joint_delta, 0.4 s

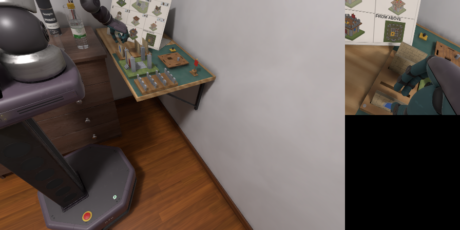R joints -76 41 -40 116 21 -2 44, 455 299 890, 5 25 -97, 98 -18 0, 17, tips 15 31 125, 24 63 126, 6 63 126, -10 41 66, -21 39 59. Torso joints 681. Base. Camera 68 -573 1293, 48 49 -73, 77 -63 9

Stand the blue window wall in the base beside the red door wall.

R523525530498504472505483t500509500i500490500m500490500r500500500l500500500 B500500500
